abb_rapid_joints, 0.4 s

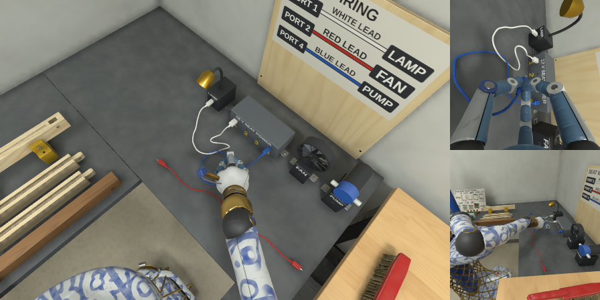R joints 59 79 78 119 -116 17 91, 603 138 103, 58 64 -50, 81 -37 46, 3, tips 0 -12 145, 2 1 140, -11 8 145. Torso joints 541. Base. Camera 340 -65 826, 34 29 -90, 71 -70 4
MoveAbsJ [59.3,79.4,77.6,118.5,-115.9,16.7,91.5], vmax, fine, tool0;
g_MoveTo 2.7;
Set_thumb [0.0,-12.2,144.5];
Set_index [2.1,1.0,139.9];
Set_middle [-10.9,8.1,145.3];
Set_torso [541.4];
Set_base [0.0,0.0,0.0];

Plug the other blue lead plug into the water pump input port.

MoveAbsJ [71.1,88.6,81.8,119.3,-128.4,26.3,99.8], vmax, fine, tool0;
g_MoveTo 26.1;
Set_thumb [-1.0,16.7,123.6];
Set_index [-16.0,-9.0,124.9];
Set_middle [21.0,-18.8,110.4];
Set_torso [540.1];
Set_base [0.1,0.0,0.0];
